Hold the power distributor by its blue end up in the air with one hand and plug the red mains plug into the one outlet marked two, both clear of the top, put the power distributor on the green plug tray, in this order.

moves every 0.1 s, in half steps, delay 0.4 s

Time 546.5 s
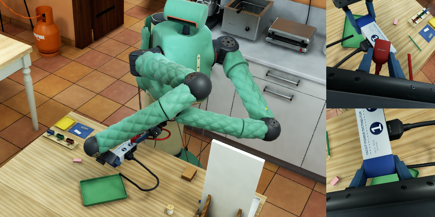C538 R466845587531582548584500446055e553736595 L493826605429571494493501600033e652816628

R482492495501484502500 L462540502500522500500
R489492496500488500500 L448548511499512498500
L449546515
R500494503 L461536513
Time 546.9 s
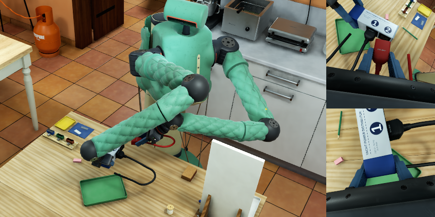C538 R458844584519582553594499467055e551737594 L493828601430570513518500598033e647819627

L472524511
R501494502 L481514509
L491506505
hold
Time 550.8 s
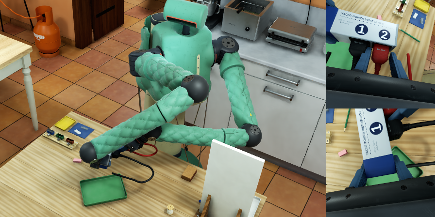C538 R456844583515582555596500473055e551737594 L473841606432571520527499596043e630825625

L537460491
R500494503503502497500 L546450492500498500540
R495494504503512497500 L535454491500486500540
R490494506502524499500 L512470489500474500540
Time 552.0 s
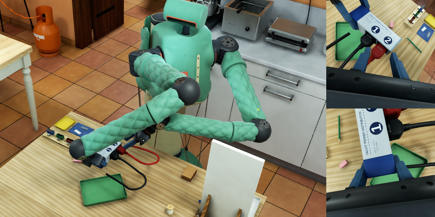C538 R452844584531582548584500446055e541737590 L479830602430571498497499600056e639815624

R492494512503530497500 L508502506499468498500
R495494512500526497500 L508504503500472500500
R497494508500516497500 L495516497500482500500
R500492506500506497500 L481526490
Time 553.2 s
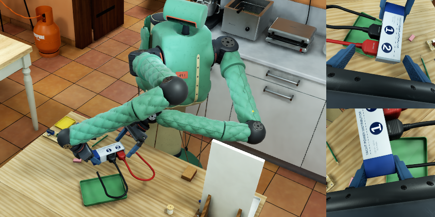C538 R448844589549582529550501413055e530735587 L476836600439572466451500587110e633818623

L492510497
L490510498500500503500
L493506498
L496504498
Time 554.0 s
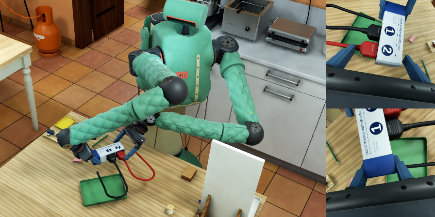C538 R448844589549582529550501413055e530735587 L474839599438571466451499587110e631821624

L500498503501500502460
L500498503501502502460
L500496503501502502460
hold
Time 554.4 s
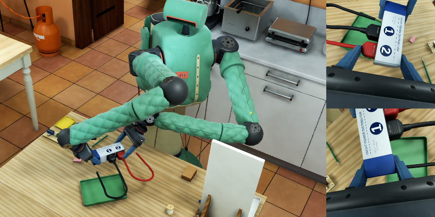C538 R448844589549582529549502413055e530735586 L473840599439571465450499586086e630821624

hold
hold
hold
hold
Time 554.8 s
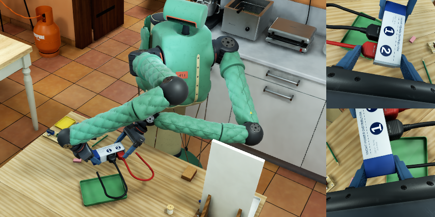C538 R448844589549582529549502413055e530735587 L473840599439571465450499586085e631821624

L500498503501502502517
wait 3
R500494503500500497500
hold
hold
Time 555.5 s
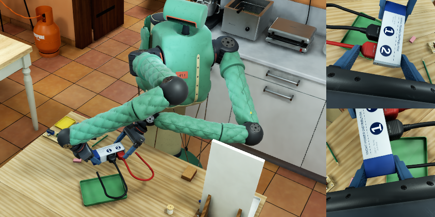C538 R448844589549582529550501413055e530735586 L473840599439571465450499587101e631821624

hold
L511484509e510490499
L524470516
L544456520
L561448521
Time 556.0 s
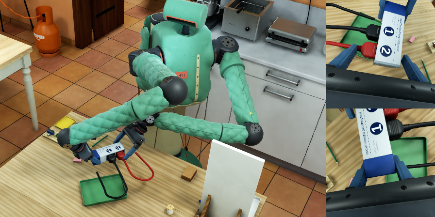C538 R448844589549582529550501413055e529735586 L473840599438571466450499587102e631822624

L583448515
L596456506
R501494502 L604464497500498500500e597480529
L607468491
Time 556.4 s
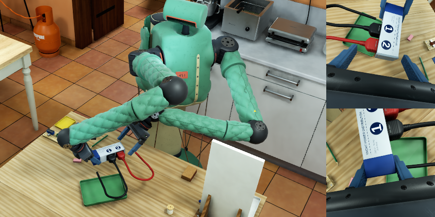C538 R448844589549582529550501413055e529735586 L480833602438571466450499587102e636818624

L607470489
L604470488
L606472490
R500494500 L606472490e593484554
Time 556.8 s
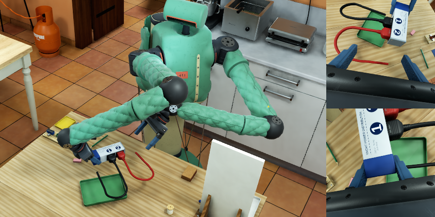C538 R448844589549582529550501413055e529735586 L502824601438570465449499586102e654813628

R498496486500506497500 L606472490502498499500
R494498466500512497500 L604470488
R485502441499518496500 L603472490
R484510424497524497500e463522482 L598474491
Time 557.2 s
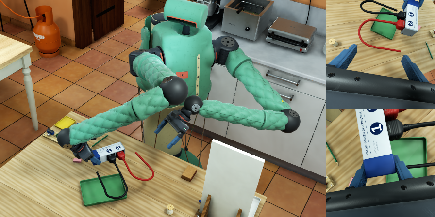C538 R448844589549582529550501413055e529735586 L525819598438570465449499586102e676810638

R485534428499524498500e463532479 L584478493
R489556445499518498500e466546477 L568480493
R492566470e472554477 L551484495
R499562493499502496500e484548482 L533490498
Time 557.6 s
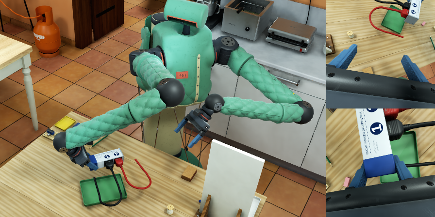C538 R445846576553582521537500407055e523738584 L550812595439571465448498586102e698805654

R501548502e488540486 L518492503
R501528504e492526491
R501510504e495518494
Re499510498
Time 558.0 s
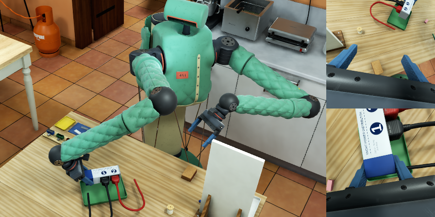C538 R443858568554582517529500404055e519745581 L561810593439571465449498586102e705804660

hold
hold
R500496503
R498508501
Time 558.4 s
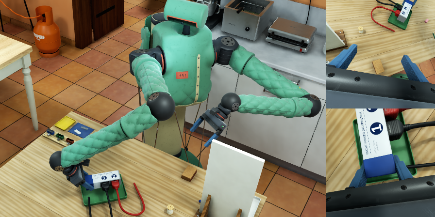C538 R444865569555582516529500404055e517750579 L563809593439571465449498586102e707803662

R498520501
R501524502499498498500e495522494
R501524502e495522494
R500518503e495522494
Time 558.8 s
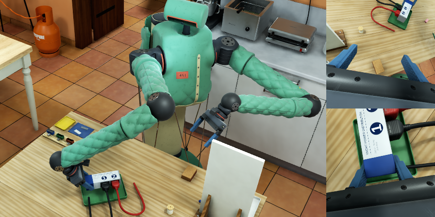C538 R443866569555582517529500404055e517750579 L563809593439571465449498586102e707803662

R500514503e495522494
R500510503e496518495
R500506503e496516495
Re500512497
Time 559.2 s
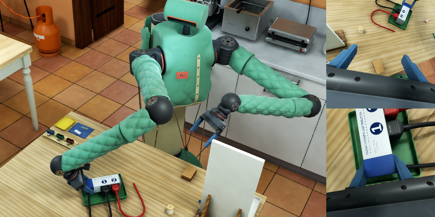C538 R443872568554582517530500405055e516754578 L563809593439571465449498586102e707803662

hold
hold
hold
R501494502500500497500
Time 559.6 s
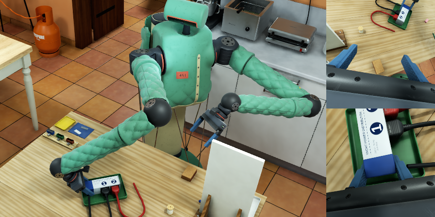C538 R443875569556581517530500405055e514757577 L563809593439571465449498586102e707803662

hold
hold
hold
hold
hold
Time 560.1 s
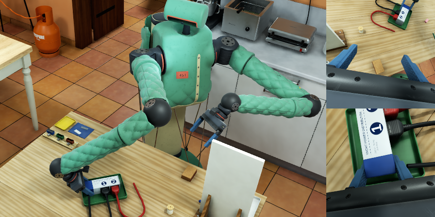C538 R443875568556581517530500405055e514757577 L562809593439571465449498586102e707803662

hold
hold
R500494503500500497518
R500496503500500500500
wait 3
R498488501498500501500
R496476501498500504500
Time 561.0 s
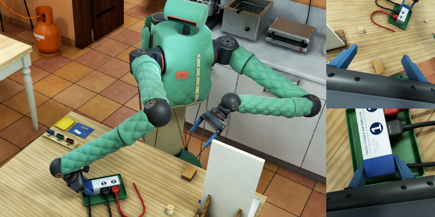C538 R443875568555581517530500405069e514757577 L563809593439571465449498586102e707803662

R492454499
R486432499
R486420515e504460510
R495416539e510452515
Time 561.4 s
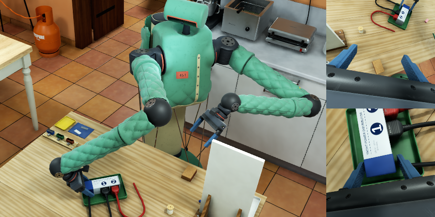C538 R443873568555582517530500405073e515756577 L562809593439571465449498586102e707803662

R502422560e517454517
R507432568
R508442567
R508454557
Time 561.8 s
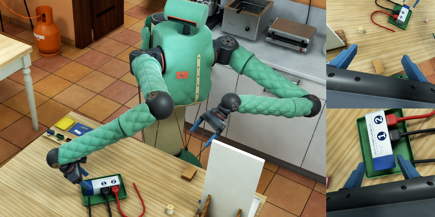C538 R440859570554582517530500405073e515749579 L563809593439571465449498586102e707803662

R506466543
R505474533
R504484520
hold
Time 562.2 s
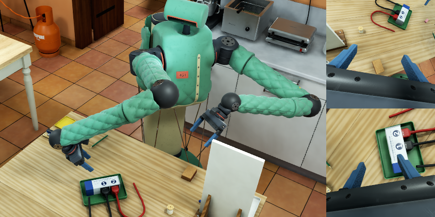C538 R442846584554582516530499404073e520738583 L563809593439571465449498586102e707803662

R500496503
hold
hold
hold
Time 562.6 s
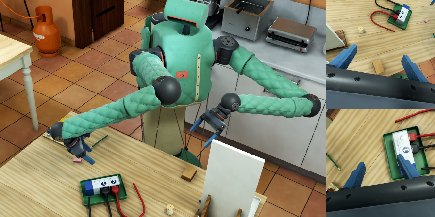C538 R443842589554582516530499405073e522734585 L562809593439571465449498586102e706803661

hold
hold
hold
hold
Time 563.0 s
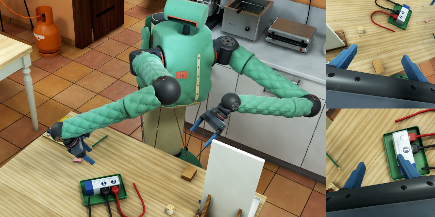C538 R442842589554582517530500405073e522734585 L562809593439571465449498586102e706803661

hold
hold
hold
hold
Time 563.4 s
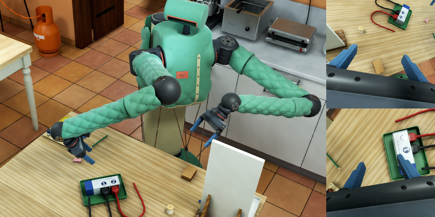C538 R442842589554582517530500405073e522734585 L563809593439571465449498586102e706803661

hold
hold
hold
hold
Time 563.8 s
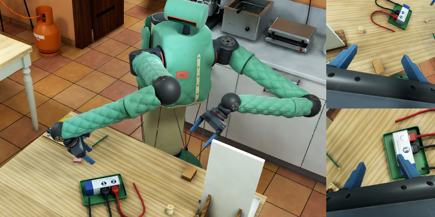C538 R442842589554582517530500405073e522734585 L563809593439571465449498586102e706803661

done
